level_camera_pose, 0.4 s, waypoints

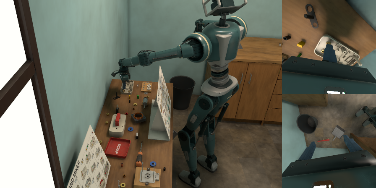R 520 1145 2455, 1 100 -1, 19 -1 -98, 92. L -104 1233 1887, 0 100 0, -26 0 97, 0. Base. Camera 1275, 1 56 83, 100 -2 0
R630786864501600499519499402092 L474808722500600500474500597000 B500500500

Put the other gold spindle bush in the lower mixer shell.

R630786864502600499519499402092 L474808721489599503516499599019
